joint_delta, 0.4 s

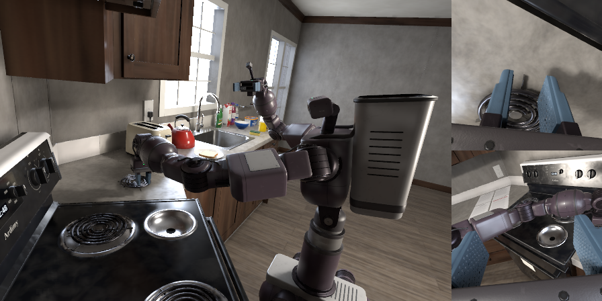R joints 74 49 -13 113 -65 55 -4, 523 -59 1406, 1 100 -7, 99 -2 -14, 94. L joints 75 47 -48 58 72 -94 -8, 776 323 978, 1 0 -100, 50 87 1, 30. Torso joints 217. Camera 15 1095 1475, 42 -86 -30, -88 -47 11

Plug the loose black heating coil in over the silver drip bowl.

L491458491434480542472489
